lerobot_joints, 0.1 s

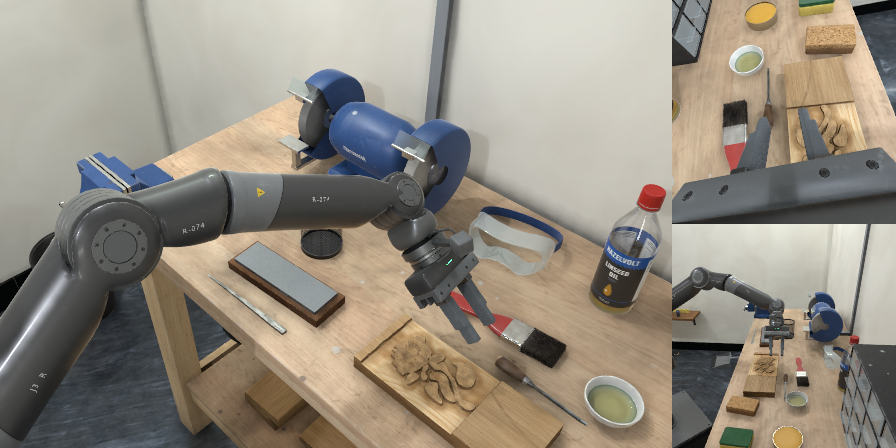R joints 34 51 -32 65 -27 61 -94, 405 -678 111, -50 -57 -66, -78 62 6, 37. Camera -214 -467 847, 76 0 -66, 0 -100 0
{"j1.pos": 33.6, "j2.pos": 51.2, "j3.pos": -31.8, "j4.pos": 64.7, "j5.pos": -27.3, "j6.pos": 60.6, "j7.pos": -93.5, "grip.pos": 34}

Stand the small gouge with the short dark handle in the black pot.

{"j1.pos": 37.7, "j2.pos": 60.7, "j3.pos": -32.5, "j4.pos": 53.3, "j5.pos": -25.7, "j6.pos": 63.7, "j7.pos": -88.6, "grip.pos": 34}
